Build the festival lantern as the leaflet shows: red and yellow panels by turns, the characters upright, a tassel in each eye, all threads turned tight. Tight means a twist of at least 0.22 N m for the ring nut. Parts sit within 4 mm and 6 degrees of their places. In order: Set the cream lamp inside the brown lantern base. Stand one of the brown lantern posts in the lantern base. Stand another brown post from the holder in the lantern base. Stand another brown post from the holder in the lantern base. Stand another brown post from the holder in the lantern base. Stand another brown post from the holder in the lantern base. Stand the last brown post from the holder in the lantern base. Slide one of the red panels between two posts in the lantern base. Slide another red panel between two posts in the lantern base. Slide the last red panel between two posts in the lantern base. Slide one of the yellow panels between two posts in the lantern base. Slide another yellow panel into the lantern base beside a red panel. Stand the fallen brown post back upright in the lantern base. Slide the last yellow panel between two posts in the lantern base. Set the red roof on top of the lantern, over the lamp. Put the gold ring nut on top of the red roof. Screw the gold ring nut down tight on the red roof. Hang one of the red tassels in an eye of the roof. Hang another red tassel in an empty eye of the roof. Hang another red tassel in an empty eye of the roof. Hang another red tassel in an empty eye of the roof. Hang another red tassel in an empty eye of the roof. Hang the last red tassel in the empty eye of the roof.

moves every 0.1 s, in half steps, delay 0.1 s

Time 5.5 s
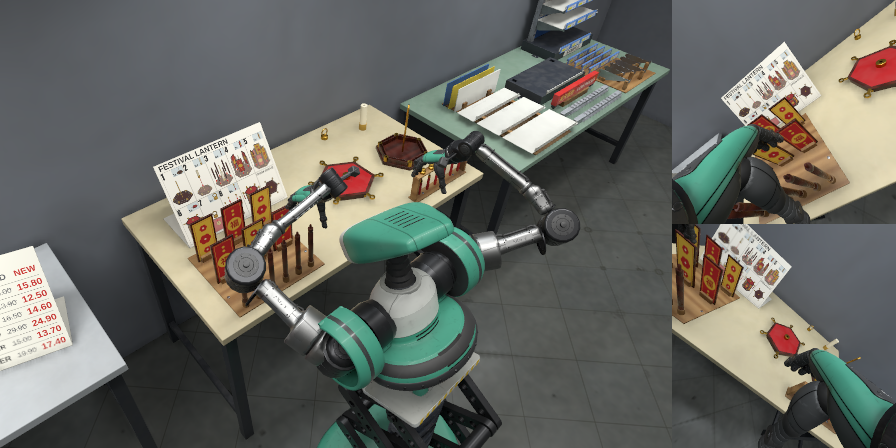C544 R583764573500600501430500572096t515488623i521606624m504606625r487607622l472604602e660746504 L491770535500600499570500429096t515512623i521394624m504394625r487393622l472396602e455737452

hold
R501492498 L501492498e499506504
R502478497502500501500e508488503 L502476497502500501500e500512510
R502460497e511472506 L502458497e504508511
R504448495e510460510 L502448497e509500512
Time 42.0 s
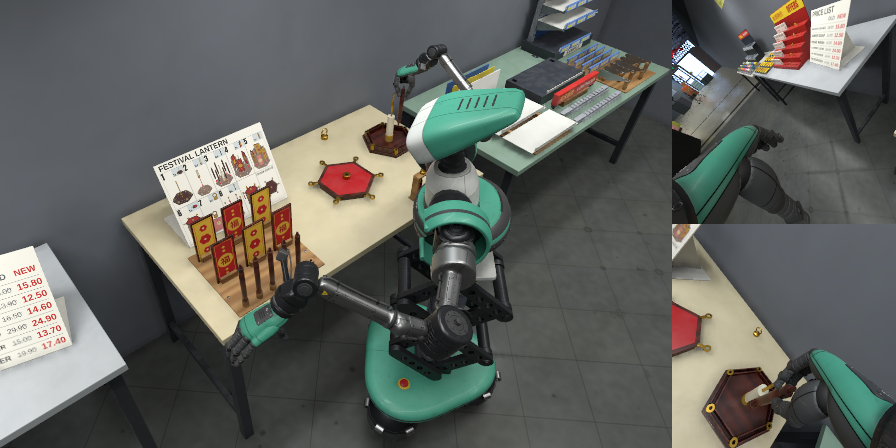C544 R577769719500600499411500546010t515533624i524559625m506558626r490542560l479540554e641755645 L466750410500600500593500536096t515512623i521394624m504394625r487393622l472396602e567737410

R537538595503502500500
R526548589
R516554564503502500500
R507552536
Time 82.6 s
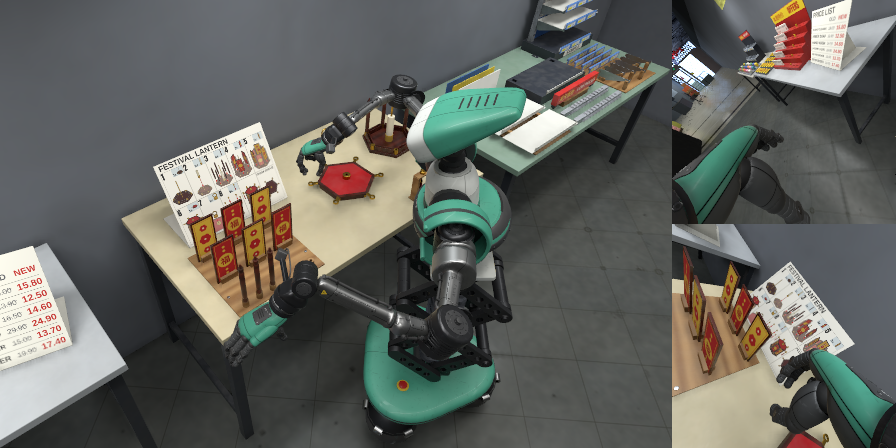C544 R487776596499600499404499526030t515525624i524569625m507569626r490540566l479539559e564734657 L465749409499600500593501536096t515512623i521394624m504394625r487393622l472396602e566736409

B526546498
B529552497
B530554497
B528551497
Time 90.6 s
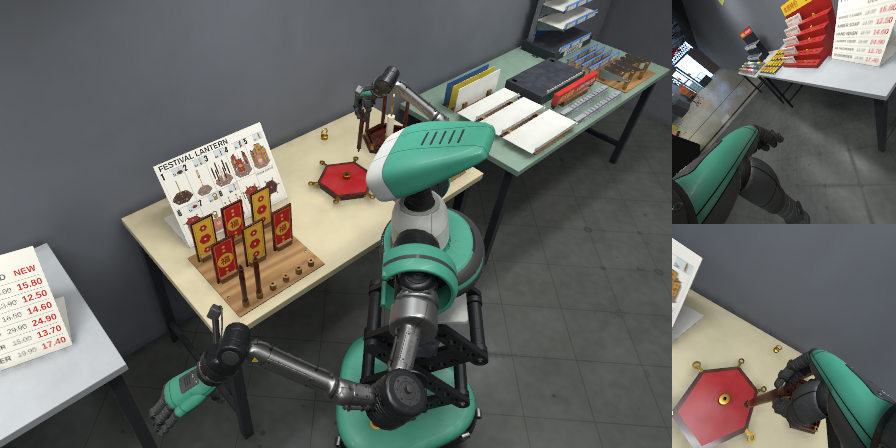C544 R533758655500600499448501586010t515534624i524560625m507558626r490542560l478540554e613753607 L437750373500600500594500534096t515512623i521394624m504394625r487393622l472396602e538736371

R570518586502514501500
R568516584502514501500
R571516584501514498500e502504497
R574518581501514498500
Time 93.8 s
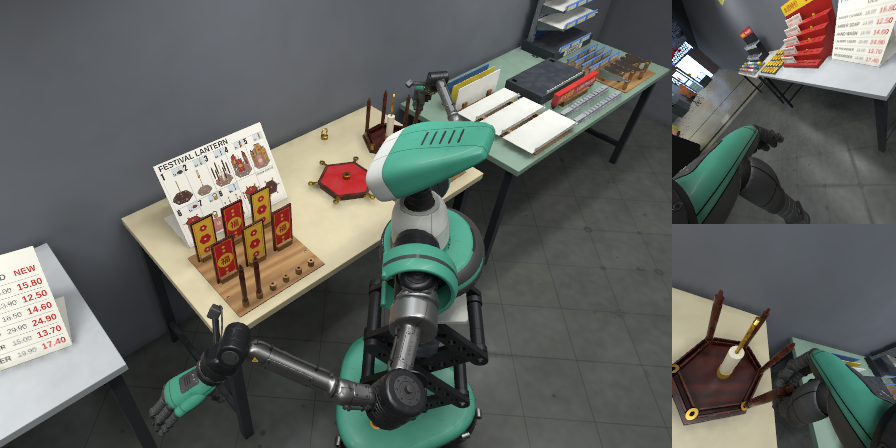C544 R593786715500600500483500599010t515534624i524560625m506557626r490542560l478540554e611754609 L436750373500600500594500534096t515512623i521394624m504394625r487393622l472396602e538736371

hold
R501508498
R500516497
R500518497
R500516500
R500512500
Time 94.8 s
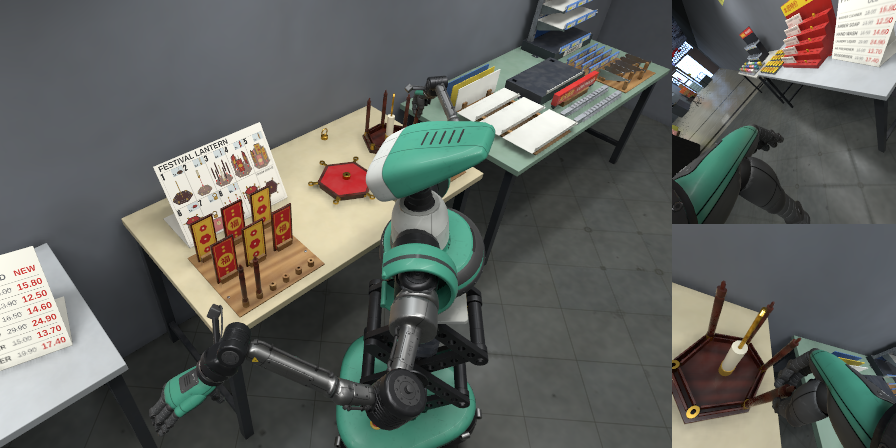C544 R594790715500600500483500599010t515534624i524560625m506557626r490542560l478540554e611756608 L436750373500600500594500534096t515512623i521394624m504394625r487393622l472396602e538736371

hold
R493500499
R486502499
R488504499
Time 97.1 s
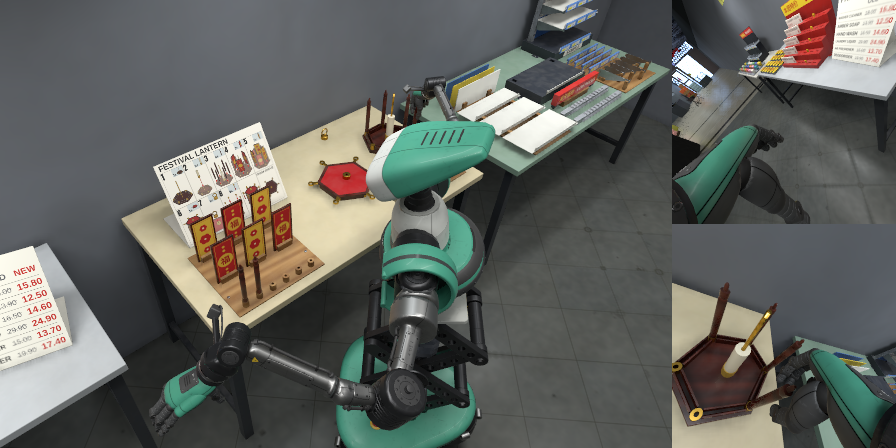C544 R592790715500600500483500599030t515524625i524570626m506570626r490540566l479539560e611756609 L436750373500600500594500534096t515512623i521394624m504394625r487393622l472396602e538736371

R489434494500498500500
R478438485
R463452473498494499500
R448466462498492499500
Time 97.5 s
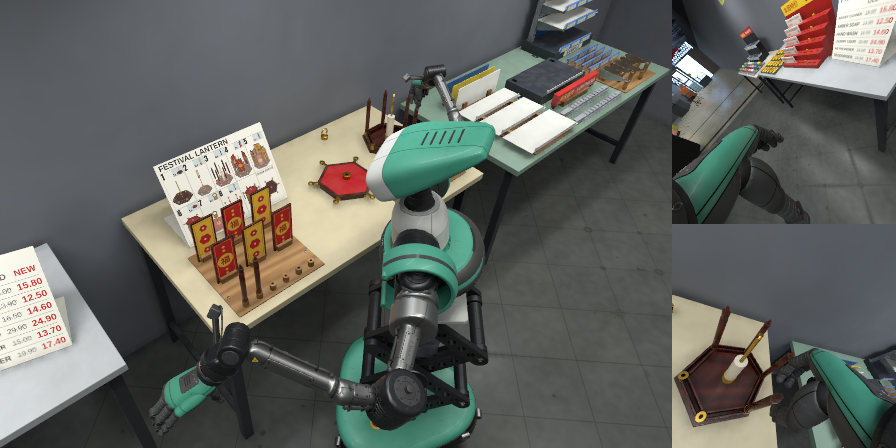C544 R588777713500600501482499598030t515524625i524570626m506570626r490540566l479539560e611752609 L436750373500600500594500534096t515512623i521394624m504394625r487393622l472396602e538736371

R438476449499490502500
R432480441499490502500e514518483
R426484432500490500500
R420484427498488499500
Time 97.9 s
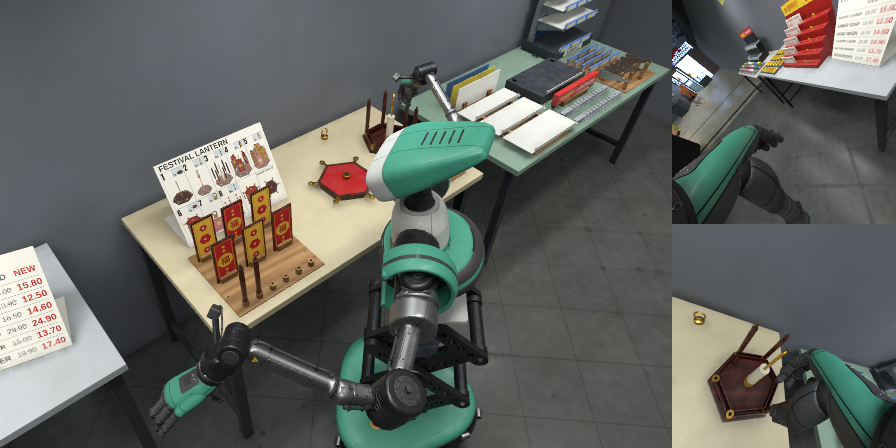C544 R577773704500600500476500597030t515524625i524570626m506570626r490540566l479539560e614753607 L436750373500600500594500534096t515512623i521394624m504394625r487393622l472396602e538736371

R420486424497486500500
R419488421499486502500
R421490420499488502500
R421490420497488500500e497508500
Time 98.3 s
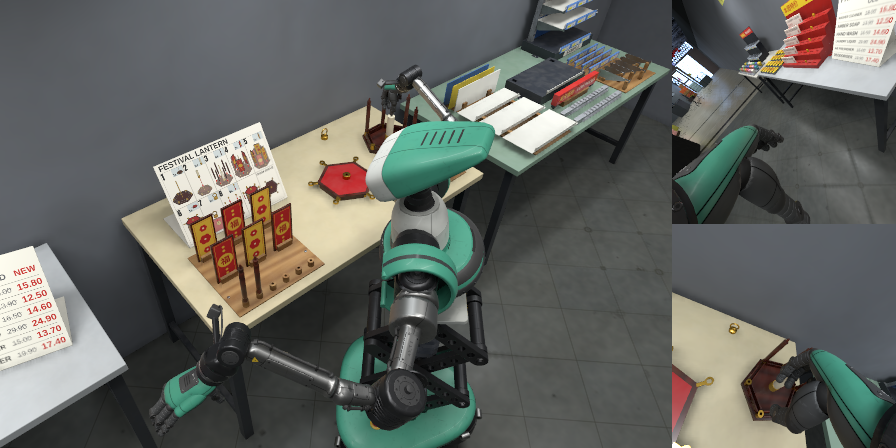C544 R558769686500600501467499594030t515524625i524570626m506570626r490540566l479539560e617755604 L436750373500600500594500534096t515512623i521394624m504394625r487393622l472396602e538736371

R422490418497488500500
R422490418497486500500
R425490418497486500500
R425490418499488502500e483498515
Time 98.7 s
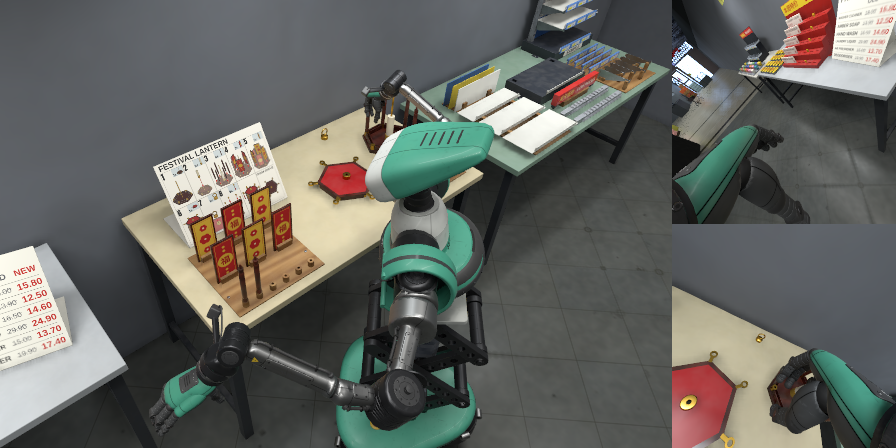C544 R541767669501600500458500591030t515524625i524570626m506570626r490540566l479539560e617755604 L436750373500600500594500534096t515512623i521394624m504394625r487393622l472396602e537737371

R426490416499488502500e481496518
R426490416499488502500e474490523
R426492416498486499500e468490528
R431492423498488499500
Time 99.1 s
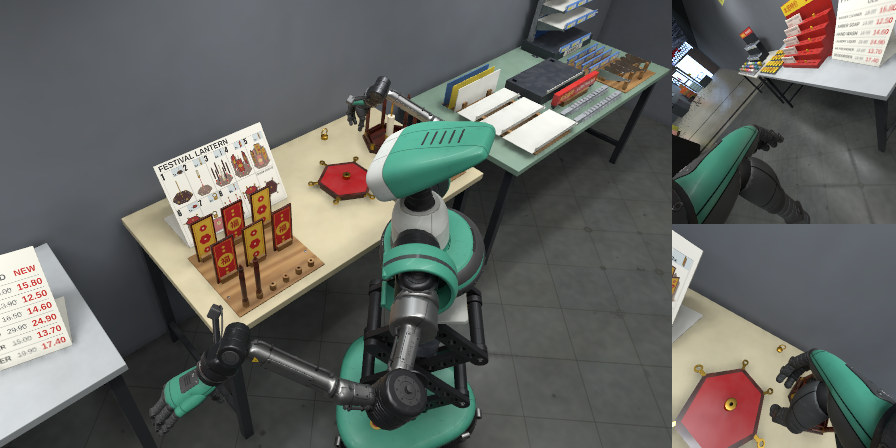C544 R525765652500600501451499587030t515524625i524570626m506570626r490540566l479539560e613754608 L437750373500600500594500534096t515512623i521394624m504394625r487393622l472396602e538736371

R456494453
R485500483
R498498499499498502500
R502498501
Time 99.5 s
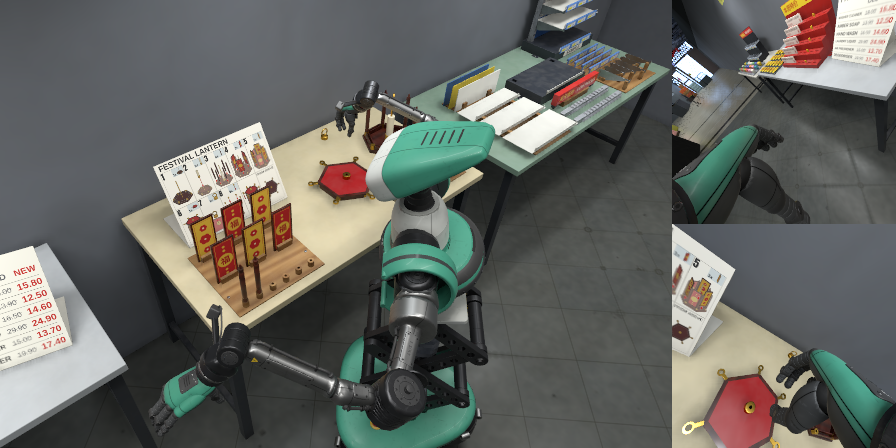C544 R517764643500600500447500585030t515524625i524570626m506570626r490540566l479539560e608752612 L436750373500600500594500534096t515512623i521394624m504394625r487393622l472396602e538736371

hold
hold
hold
R502500501
R500500503
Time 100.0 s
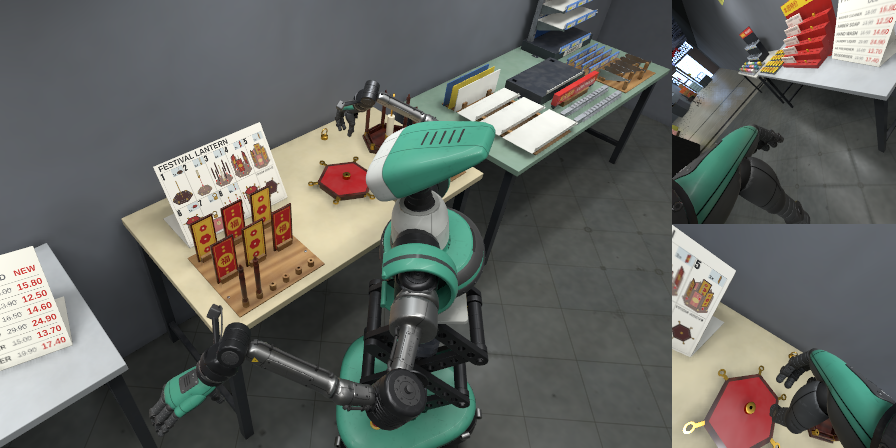C544 R517764643500600500447500585030t515524625i524570626m506570626r490540566l479539560e608752612 L436750373500600500594500534096t515512623i521394624m504394625r487393622l472396602e538736371

hold
hold
hold
R472496465500496500500
R442492431500490500500
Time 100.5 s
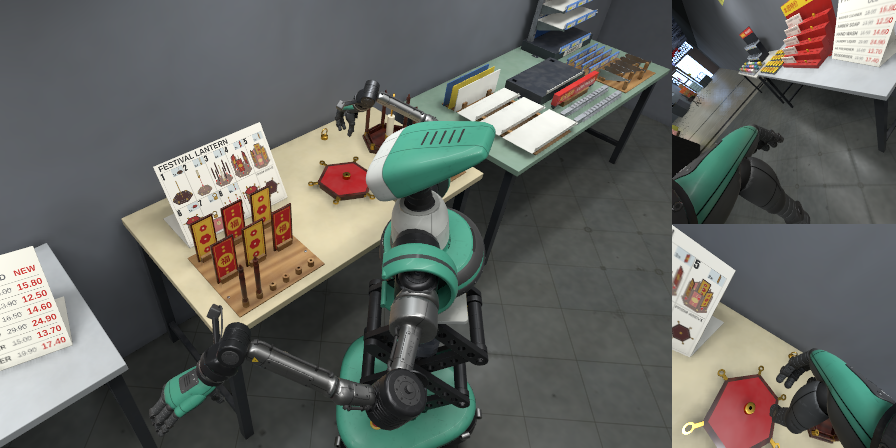C544 R517764644500600500447500585030t515524625i524570626m506570626r490540566l479539560e608752612 L436750373500600500594500534096t515512623i521394624m504394625r487393622l472396602e538736371

R426490416501488498500e440478537
R424490415500488500500e432474538
R427490415500488500500e427472534
R432494416498488499500e421472529
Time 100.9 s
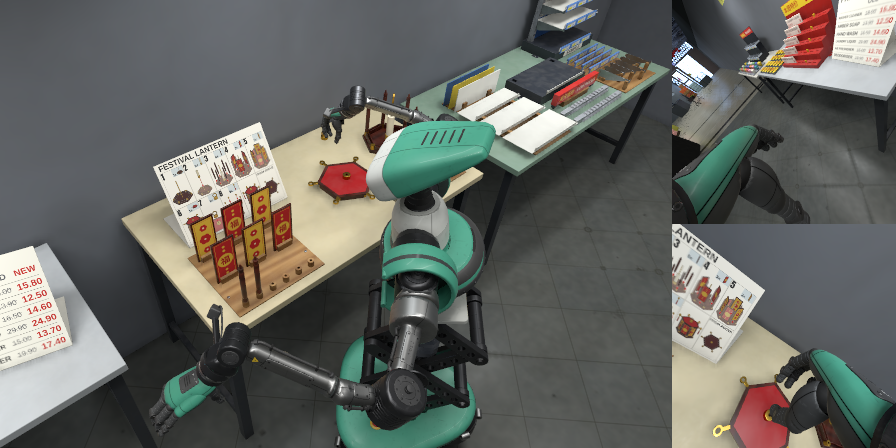C544 R503762628500600501440499580031t515524625i524570626m506570626r490540566l479539560e597747619 L436750372500600500594500534096t515512623i521394624m504394625r487393622l472396602e538736371

R434492412500488500500
R437494409500488500500
R442498406499486502500
R446500404499486502500
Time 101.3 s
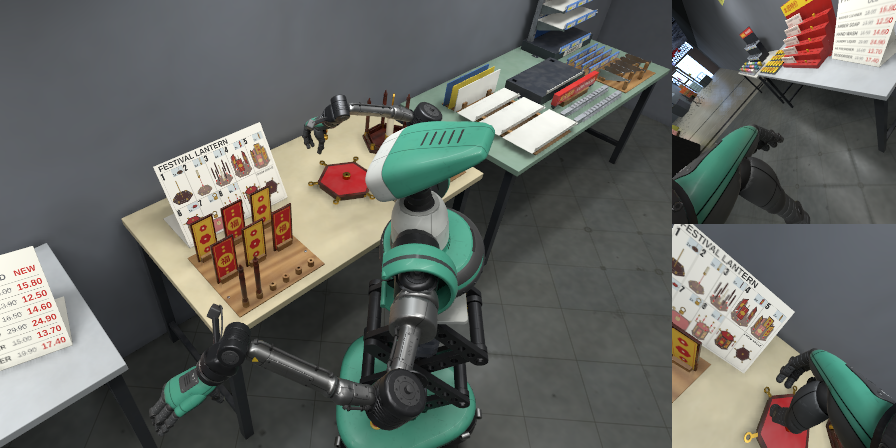C544 R490761612500600501434500575031t515524625i524570626m506570626r490540566l479539560e579740624 L436750373500600500594500534096t515512623i521394624m504394625r487393622l472396602e537736371

R453502402500488500500
R457504400498488499500
R461504398498488499500e407470488
R462506396500488500500e406468480
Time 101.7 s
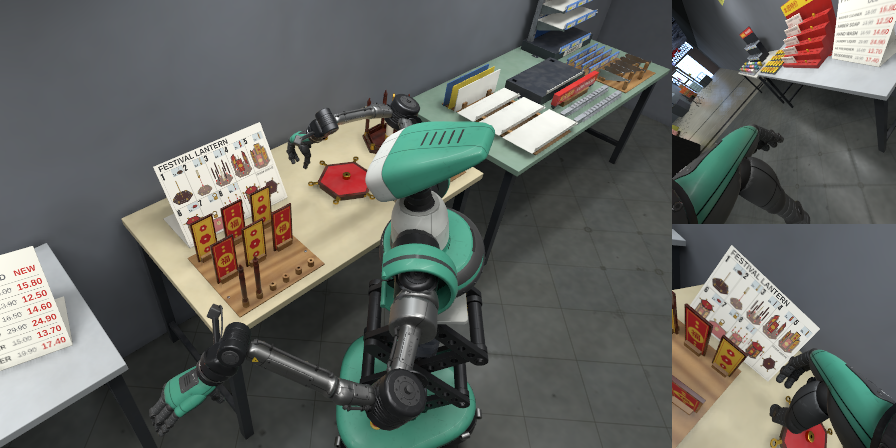C544 R478762588500600500427500568031t515524625i524570626m506570626r490540566l479539560e560734625 L436750373500600500594500534096t515512623i521394624m504394625r487393622l472396602e537736371

R465506396499488502500e407468473
R466508397499488502500e408474465
R466506397500488500500e408476458
R465506396500488500500e408478445
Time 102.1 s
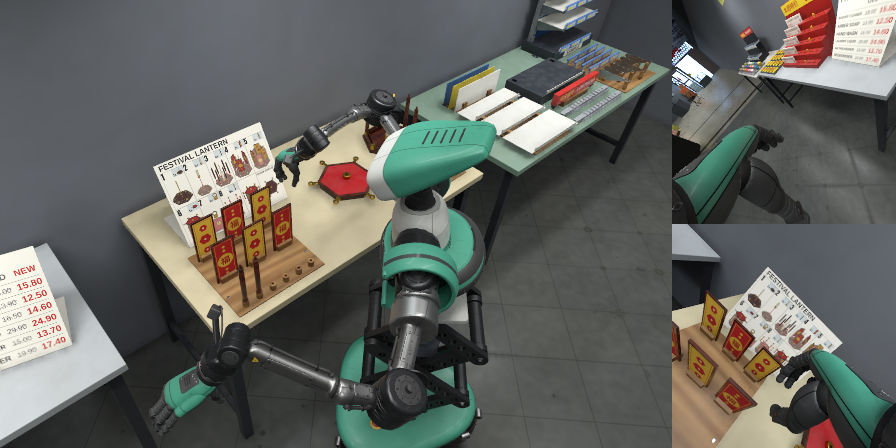C544 R470763566500600500421500561031t515524625i524570626m506570626r490540566l479539560e540728619 L437750373500600500594500534096t515512623i521394624m504394625r487393622l472396602e538736371

R466506394499488502500e415478440
R468508396499488502500
R468508396500486500500
R466510394500486500500
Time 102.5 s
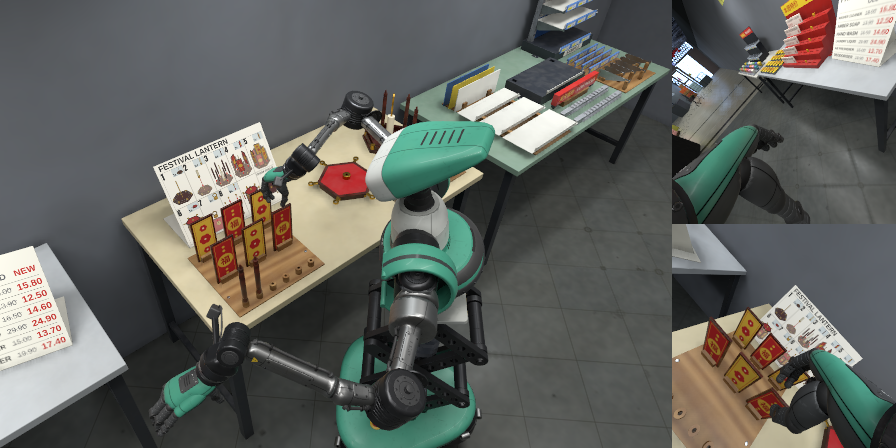C544 R462765544500600500416500554031t515524625i524570626m506570626r490540566l479539560e521723607 L436750373500600500594500534096t515512623i521394624m504394625r487393622l472396602e538736371

R466512394499488502500e437494422
R466516397499488502500e445492418
R467524400499488502500
R470534405499488502500
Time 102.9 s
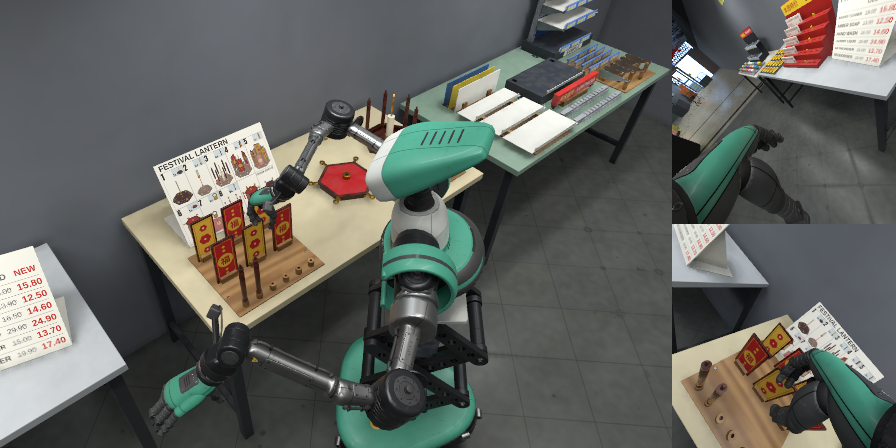C544 R454768521500600501411500546031t515524625i524570626m506570626r490540566l479539560e507722590 L436750373500600500594500534096t515512623i521394624m504394625r487393622l472396602e538736371

R478542431499490502500
R488544460499494502500
R494532485
R500518497
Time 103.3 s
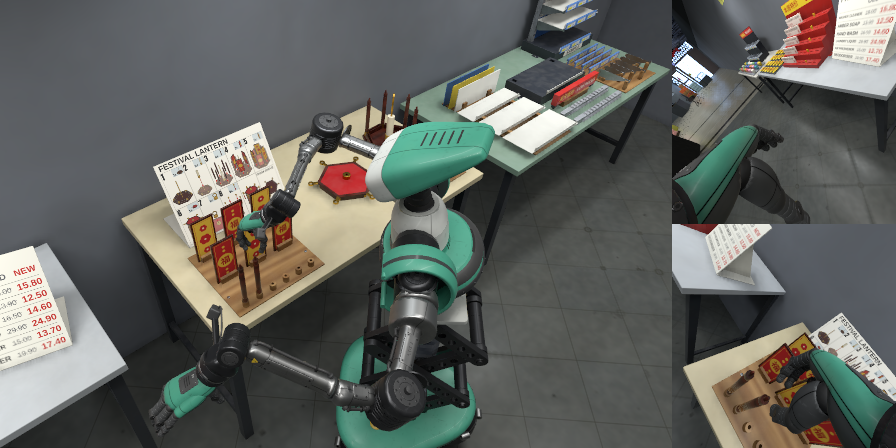C544 R450775506500600501408500540031t515524625i524570626m506570626r490540566l479539560e500726578 L436750372500600500594500534096t515512623i521394624m504394625r487393622l472396602e537736371

R502508501
hold
hold
hold
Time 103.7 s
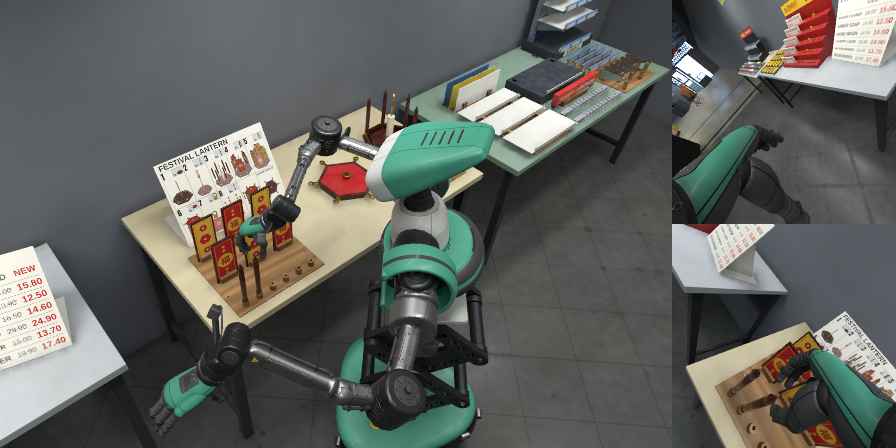C544 R449779505500600500408500540031t515524625i524570626m506570626r490540566l479539560e499727577 L436750373500600500594500534096t515512623i521394624m504394625r487393622l472396602e537736371

R502524501
R504550501t500504500i500496500m500497500e497516498
R504562501t500509500i500490500m500491500
R502556501t500508500i500492500m500493500
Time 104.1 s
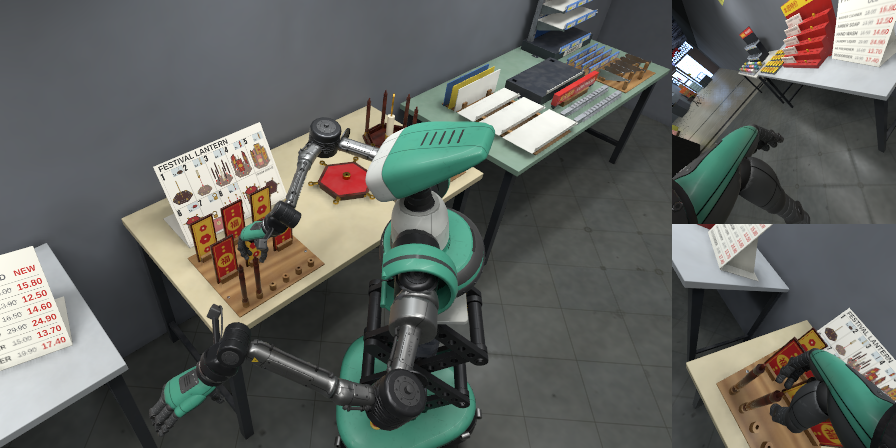C544 R450785505500600500408500540026t515526625i524567626m506568626r490540566l479539560e499729577 L436750373500600500594500534096t515512623i521394624m504394625r487393622l472396602e537736371

R500534500t501506499i499497499m500497499r500500499l500500499
R500512500t500501500i500496500m500498500r500500501l500501500
Rt500504500i500496500m500495500r500500501l500500501
Rl500500501
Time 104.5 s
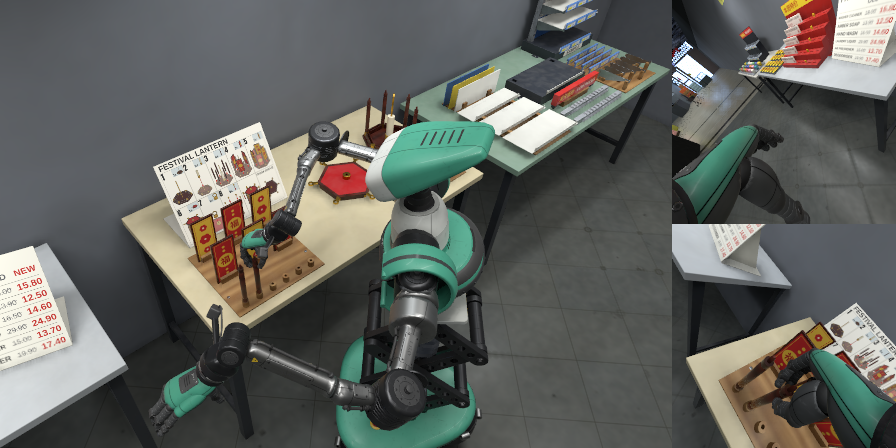C544 R450792505500600500408500540013t515533624i524560626m506562625r490540566l479539559e499732577 L436750373500600500594500534096t515512623i521394624m504394625r487393622l472396602e538736371

Rt500502499m500500499
Rt500505498i499498499m500500499r500500497l501500498
R500494500m500499499l501500497
R500472500i499497499m500496499r500500497
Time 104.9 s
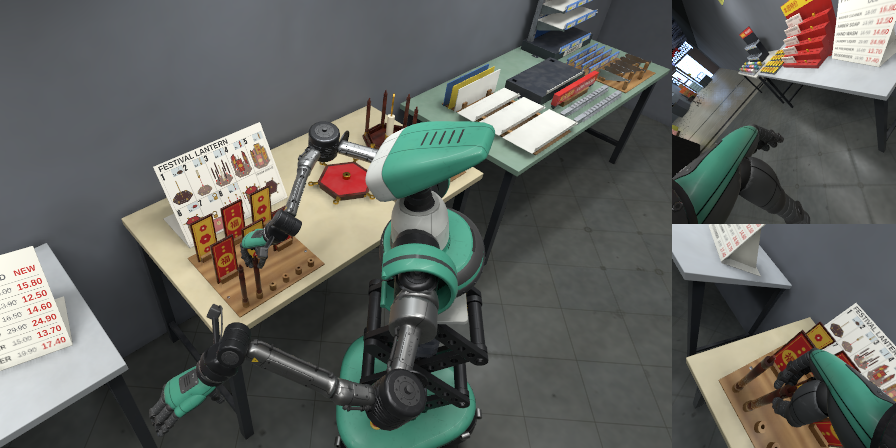C544 R450791505500600500408500540010t515534624i524558626m506561625r490540565l479539559e499732577 L436750373500600500594500534096t515512623i521394624m504394625r487393622l472396602e538736371

R502446504i500496499r500500497l500500497
R511434519
R519436538t501505499r500501498l500501498e522466540
R527438559
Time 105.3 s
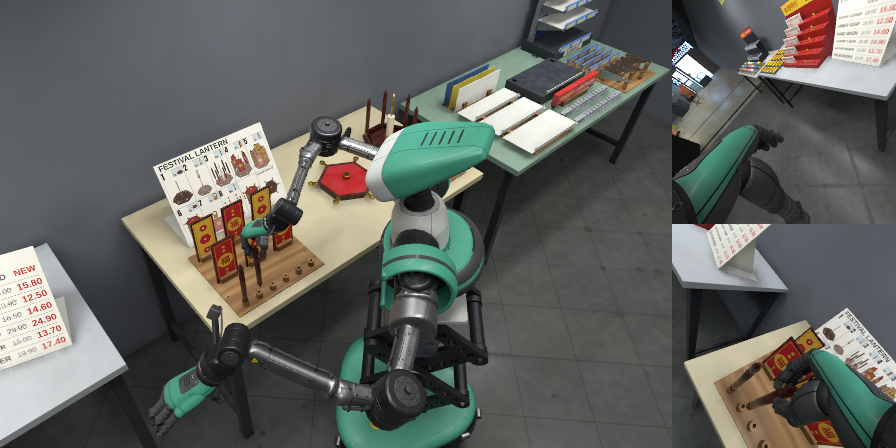C544 R451781508499600500408499540010t515534624i524557625m506560625r490540562l479539556e500729579 L436750372500600500594500534096t515512623i521394624m504394625r487393622l472396602e538736371

R535438576
R542442586
R542446589t501506499
R543452590r500501499e569486580
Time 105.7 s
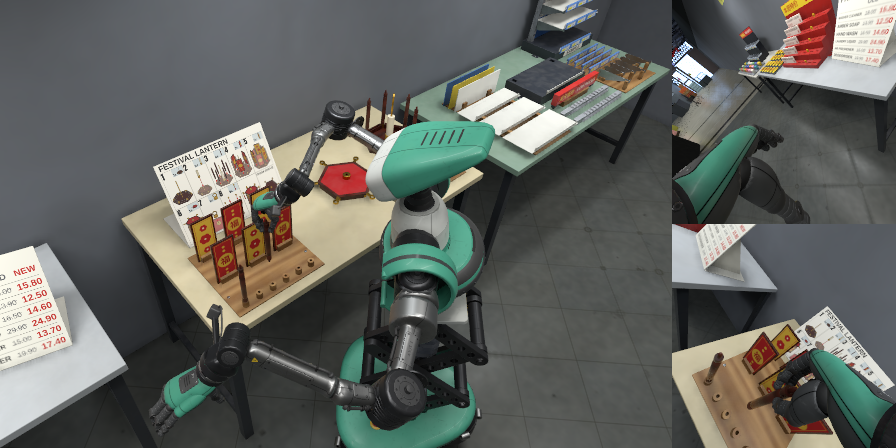C544 R459768524499600500408499540009t515534624i524557625m506560625r490541561l479540555e509724593 L436750373500600500594500534096t515512623i521394624m504394625r487393622l472396602e538736371

R542454592
R542454592
R541456593
R541456593
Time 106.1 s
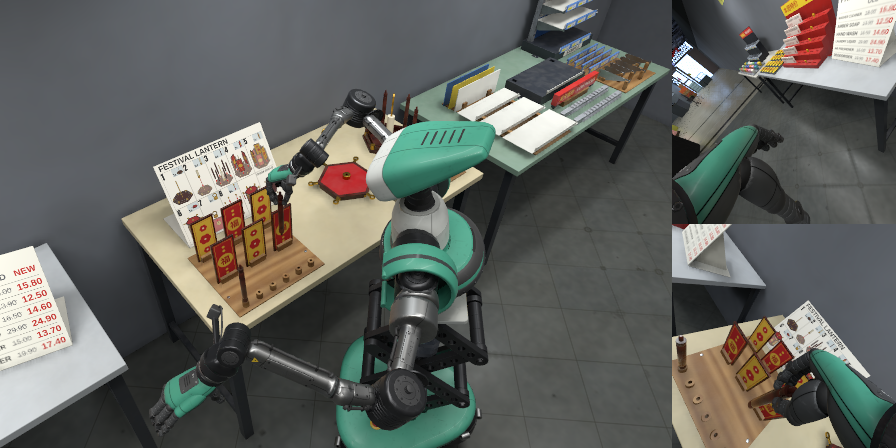C544 R468758543499600500408499540009t515534625i524557625m506560625r490542560l479540555e524722609 L436750372500600500594500534096t515512623i521394624m504394625r487393622l472396602e538736371

R540458595
R536462597
R534468598
R533476600
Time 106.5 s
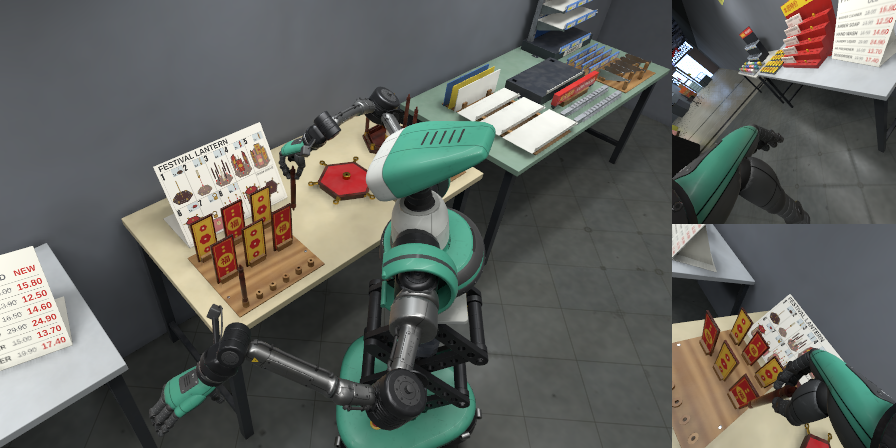C544 R476750564499600500408499540009t515534625i524557625m506560625r490542560l479540555e544726620 L436750373500600500594500534096t515512623i521394624m504394625r487393622l472396602e538736371

R532482602500498500500
R536490602
R542496602
R547502598
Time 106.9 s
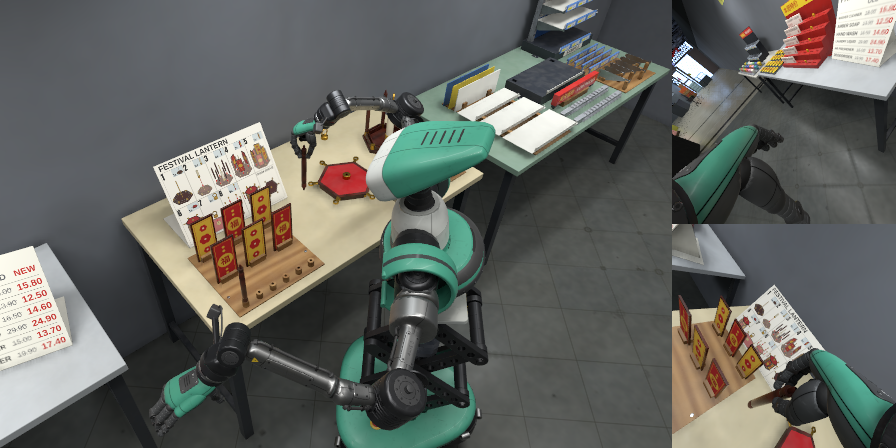C544 R483747583499600500408500539009t515534625i524557625m506560625r490542560l479540555e565733625 L436750373500600500594500534096t515512623i521394624m504394625r487393622l472396602e538736371

R553508595e591544491
R558512591e588548485
R559514590e584548474
R560514588e579542471
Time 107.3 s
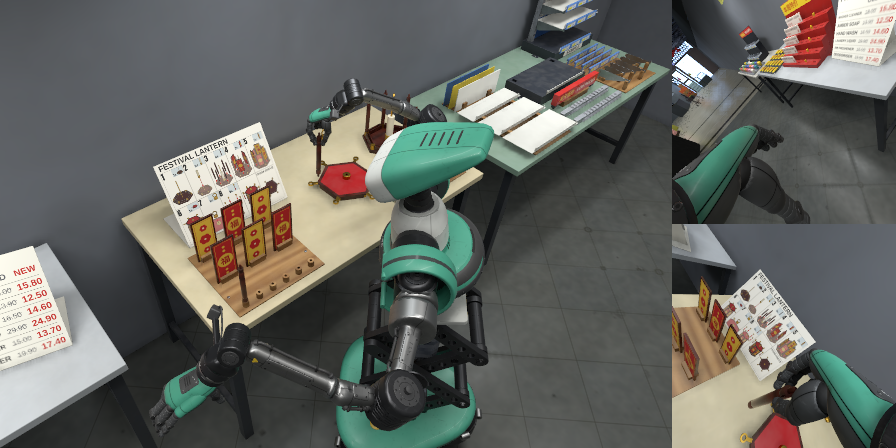C544 R496749606500600500408500539009t515534625i524557625m506560625r490542560l479540555e585743623 L436750373500600500594500534096t515512623i521394624m504394625r487393622l472396602e537737371

R564518586e572540467
R566520585500500500500e567538464
R566520585e557534463
R564518586e544530466
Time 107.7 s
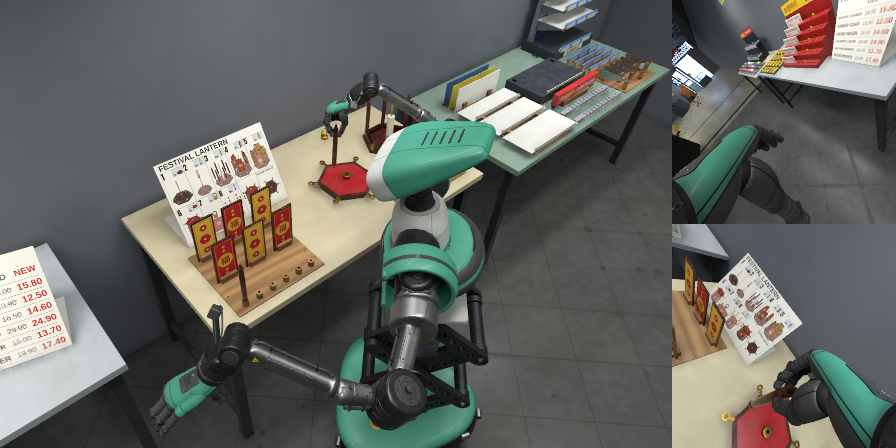C544 R510753624500600500408500539009t515534625i524557625m506560625r490542560l479540555e601751616 L437750373500600500594500534096t515512623i521394624m504394625r487393622l472396602e538736371

R564518586e540526468
R566518588e532522472
R566520588e527518475
R566520585e520512480
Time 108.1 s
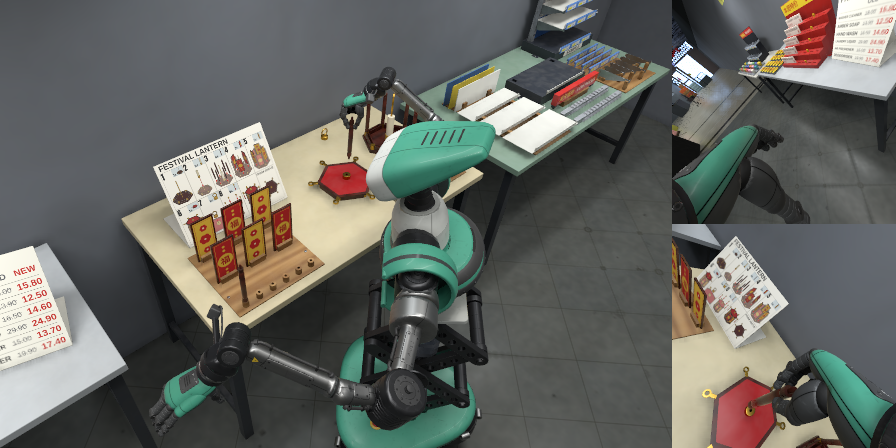C544 R524757642500600500408500539009t515534625i524557625m506560625r490542560l479540555e610757609 L437750373500600500594500534096t515512623i521394624m504394625r487393622l472396602e538736371

R567520586e514510486
R567518586e507510491
R568520584502502501500
R570522583
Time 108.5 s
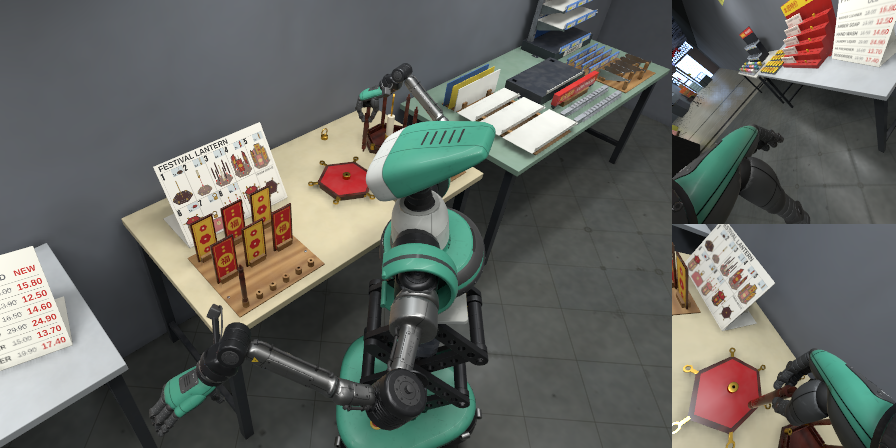C544 R539762660500600499408500539009t515534625i524557625m506560625r490542560l479540555e613760606 L436750373500600500594500534096t515512623i521394624m504394625r487393622l472396602e538736371

R570522583
R570522583
R571524581
R571526581503500500500e483494515
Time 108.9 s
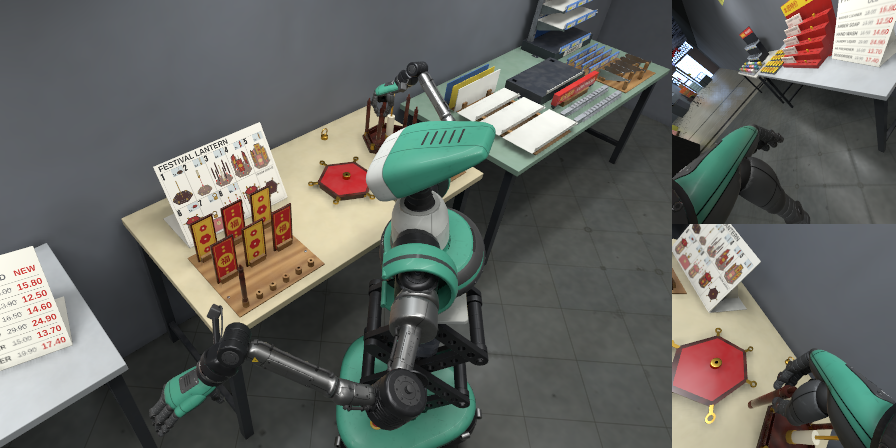C544 R552766675499600499408500540009t515534625i524557625m506560625r490542560l479540555e613758606 L436750373500600500594500534096t515512623i521394624m504394625r487393622l472396602e538736371

R571530578
R566542575
R559552567
R540556547
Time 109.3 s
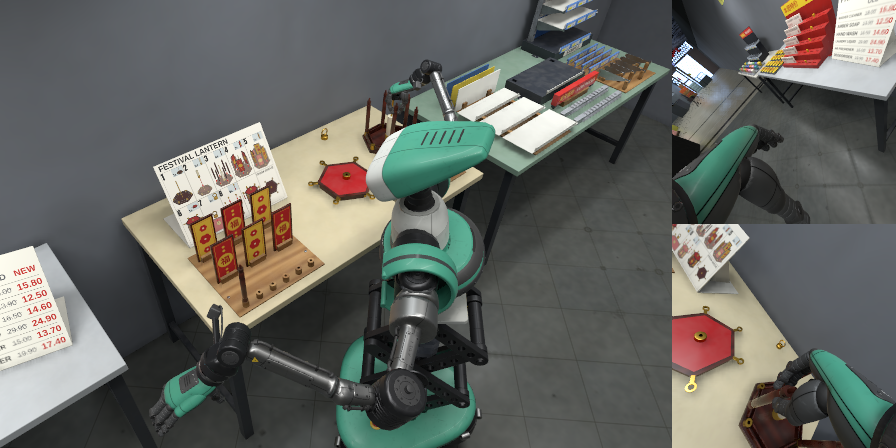C544 R569775693499600499408500539009t515534625i524557625m506560625r490542560l479540555e609756610 L436750373500600500594500534096t515512623i521394624m504394625r487393622l472396602e538736371

R519552525
R505534509
R502518501
hold
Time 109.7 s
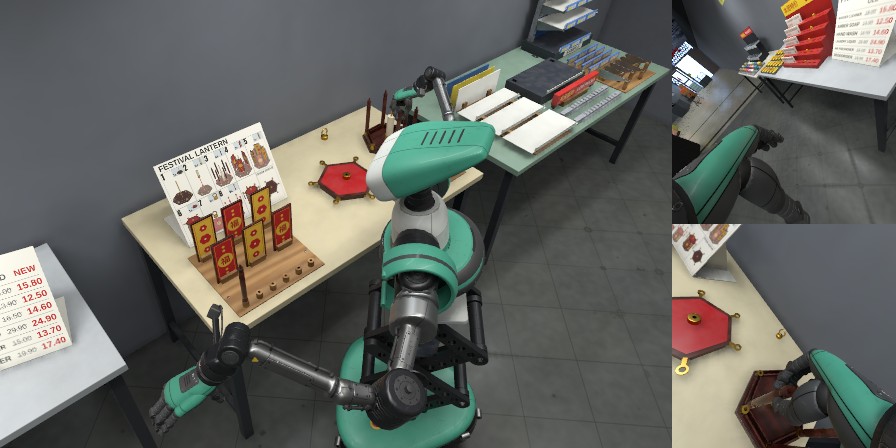C544 R573784698500600500408500539009t515534625i524557625m506560625r490542560l479540555e606756612 L436750373500600500594500534096t515512623i521394624m504394625r487393622l472396602e538736371

hold
hold
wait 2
R503502500
R507506498
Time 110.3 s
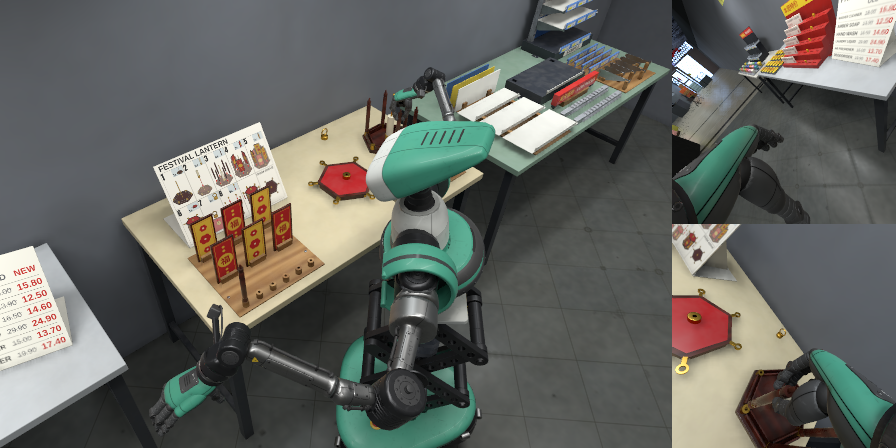C544 R573785698500600500408500539009t515534625i524557625m506560625r490542560l479540555e607757611 L436750373500600500594500534096t515512623i521394624m504394625r487393622l472396602e538736371

R507506498
hold
hold
R500500500
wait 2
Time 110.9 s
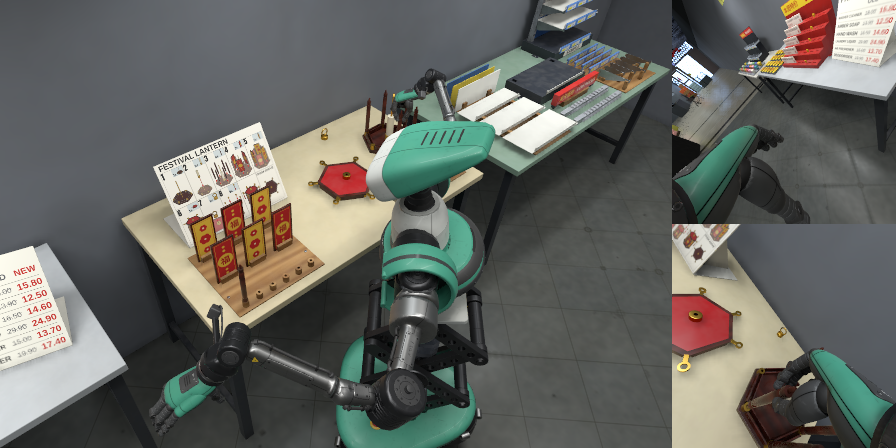C544 R574786698500600500408500539009t515534625i524557625m506560625r490542560l479540555e607757611 L436750373500600500594500534096t515512623i521394624m504394625r487393622l472396602e538736371

hold
R501506498
R502512497
R502516497
R501516498
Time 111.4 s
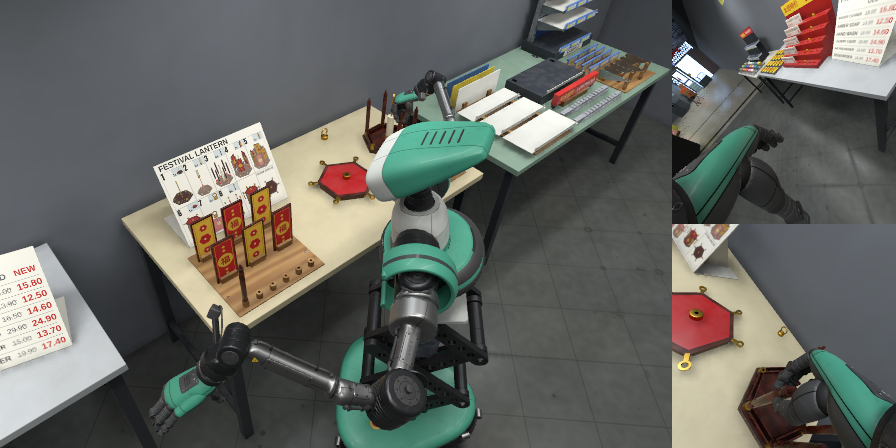C544 R574787697500600500408500539009t515534625i524557625m506560625r490542560l479540555e608758611 L436750373500600500594500534096t515512623i521394624m504394625r487393622l472396602e538736371

R500512500
R500508500
hold
hold
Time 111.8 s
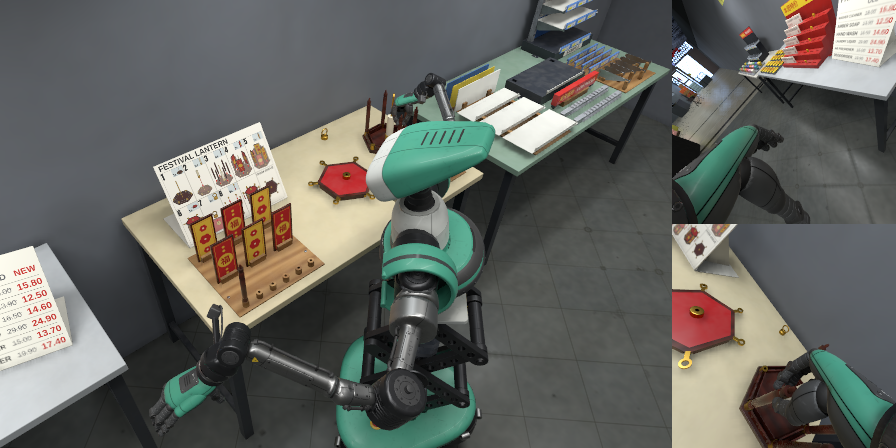C544 R574790697500600500408500539009t515534625i524557625m506560625r490542560l479540555e608759610 L436750373500600500594500534096t515512623i521394624m504394625r487393622l472396602e538736371

hold
R500502500
R500504500t500505499i499499500m500498499
R500504500t500502500i500499500m500499500
Rt500499500i500501500m500501500
Rt500498500m500501500
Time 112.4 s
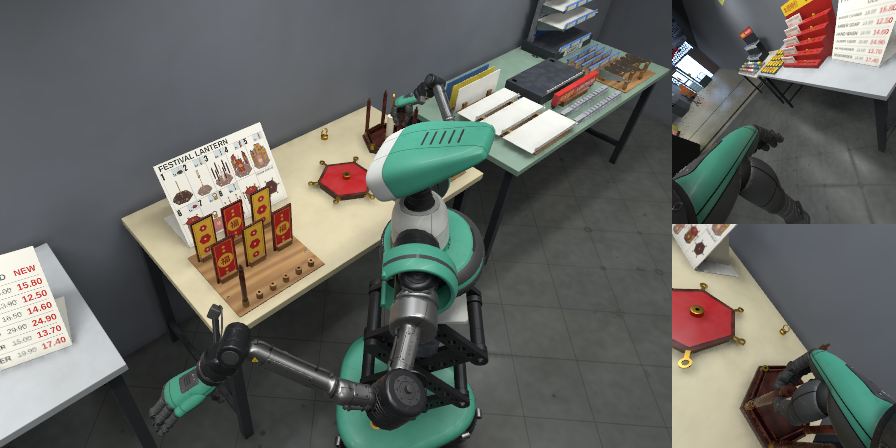C544 R574791697500600500408500539010t515534625i524558626m506560626r490542560l479540555e608759610 L436750373500600500594500534096t515512623i521394624m504394625r487393622l472396602e538736371

Rt500498500i500502500m500502500
Rt500498500i500503500m500503500
Rt500495500i500507500m500505500r500500501l500500501
Rt500492500i500509500m500508500r500500502l500500502
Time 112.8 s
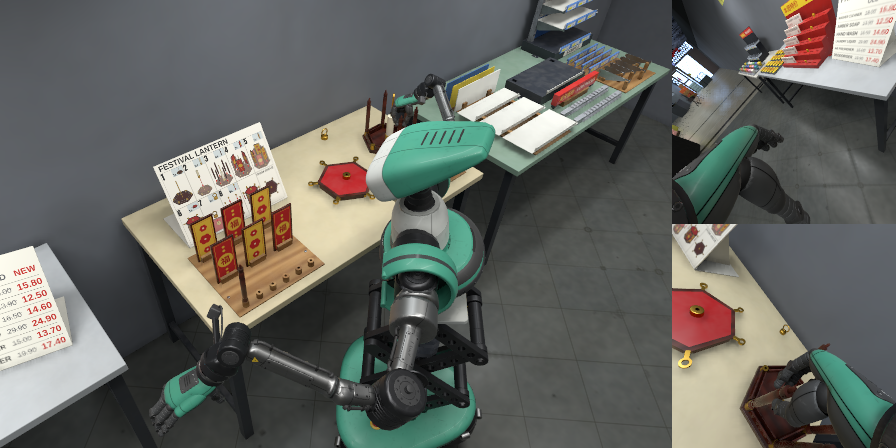C544 R574791697500600500408500539014t515532625i524559626m506562626r490542560l479540555e608759610 L436750373500600500594500534096t515512623i521394624m504394625r487393622l472396602e538736371

Rm500505500
Rr500500502l500500502
Rr500500502
Ri499501500l500500502
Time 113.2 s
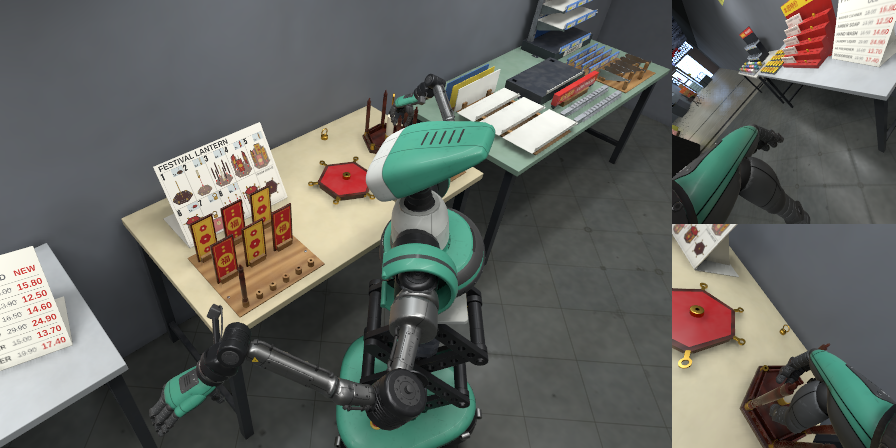C544 R574791697500600500408500539030t515524625i524569626m506569626r490542562l478540557e608759610 L436750373500600500594500534096t515512623i521394624m504394625r487393622l472396602e538736371

Rr500500502
hold
Rr500499501l501499501
Rr500499501
hold
R500498500
R500492500
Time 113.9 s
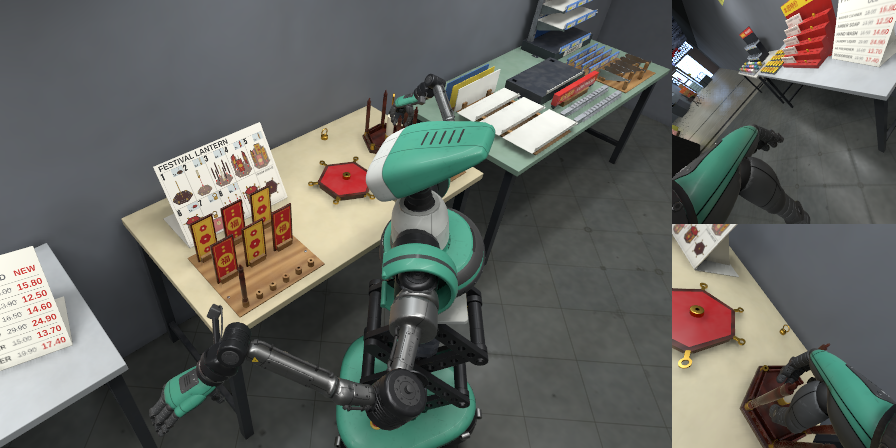C544 R574791697500600500408500539031t515524625i523569626m506569626r490541566l479539559e608759610 L436750373500600500594500534096t515512623i521394624m504394625r487393622l472396602e538736371

R500466500
R498440496
R476434476
R452446454500496500500
